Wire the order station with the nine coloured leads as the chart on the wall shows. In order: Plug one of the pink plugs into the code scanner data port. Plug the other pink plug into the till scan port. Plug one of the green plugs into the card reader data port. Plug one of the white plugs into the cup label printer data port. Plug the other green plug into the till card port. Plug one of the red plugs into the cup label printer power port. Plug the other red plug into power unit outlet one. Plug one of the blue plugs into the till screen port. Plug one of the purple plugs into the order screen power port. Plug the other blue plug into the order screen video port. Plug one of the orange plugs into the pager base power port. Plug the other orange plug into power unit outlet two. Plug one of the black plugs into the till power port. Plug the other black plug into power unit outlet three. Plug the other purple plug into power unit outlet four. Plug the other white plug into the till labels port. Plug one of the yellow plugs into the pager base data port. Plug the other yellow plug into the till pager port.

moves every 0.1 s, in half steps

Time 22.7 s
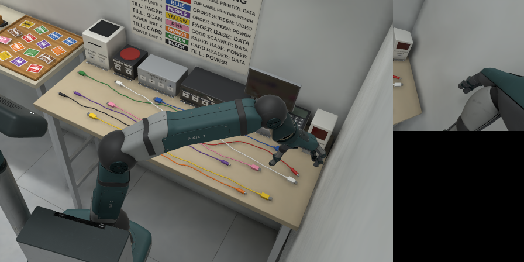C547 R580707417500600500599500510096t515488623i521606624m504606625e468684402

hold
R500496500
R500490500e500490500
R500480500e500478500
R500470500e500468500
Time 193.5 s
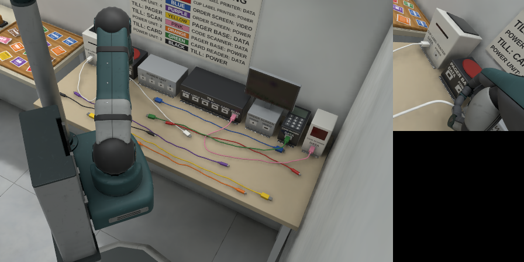C547 R444774577490599500506501600000t518537606i520550607m507545563e456656488

R454478527
R454478525500498506500
R454480525
R454480525500500506500
R456480525
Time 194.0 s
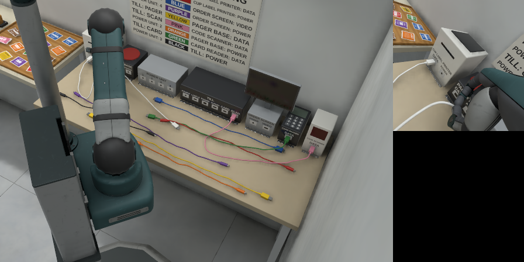C547 R431768584485599499505501600000t518537606i520550607m507545563e452658489

R456484525499498504500
R455494523499498504500
R459512517499500504500
R473534508
R484548502501500502500
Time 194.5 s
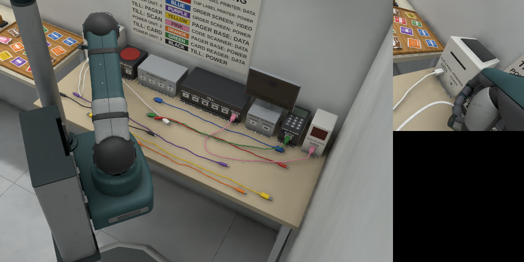C547 R422770588482598498504503600000t518537606i520550607m507545563e447663492

R487554498
R489556498501500502500
R490556497
R490554497
R493554498
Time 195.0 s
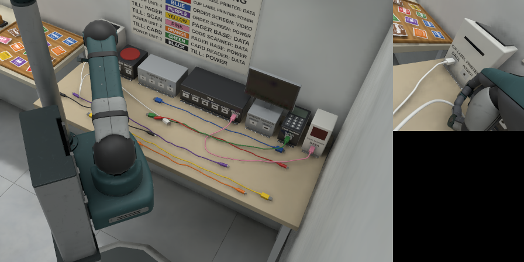C547 R419787588481598498504503600000t518537606i520550607m507545563e445673497

R495552498
R497548499
R500536500
R500518500
hold
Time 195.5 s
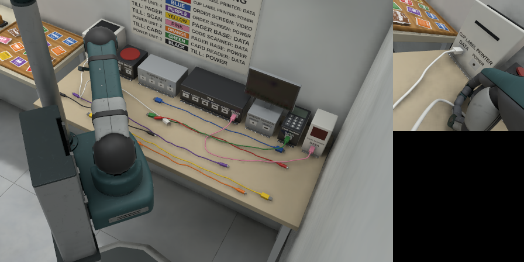C547 R418796588481598498504503600000t518537606i520550607m507545563e444680500

hold
R502498499500500500500
hold
Rt500503500i500499500m500500502
Rt499490506i497517507m500499507
Rt497475509i496532509m500500508
Rt496476507i496532507m500500506
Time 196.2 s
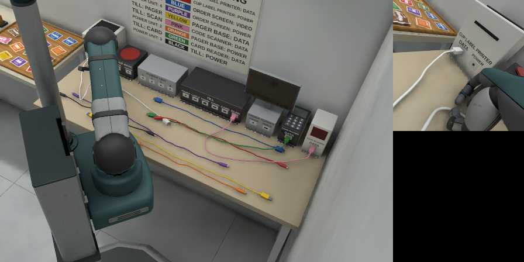C547 R419796588481598498504502600002t517534609i518558611m507544567e444680500

Rt498482503i498523503m500500506
Rt497486501i498515501
Rt498489501i499512501
Rt498490501i499510501
Rt498493501i499507501
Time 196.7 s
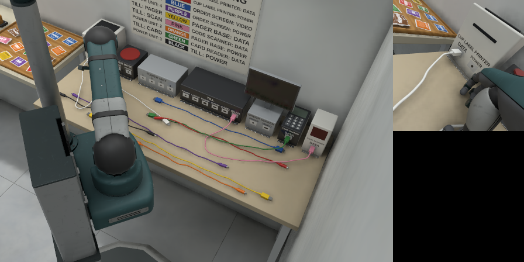C547 R419794588481598499504502600043t513508615i515587616m507544574e444679500

Ri499504501
Rt501497500i499502501
Rt502498500i500500501
R501510496t503500500i500499501
R502508482t502501500i500498501
R504504469t502502500i500497501
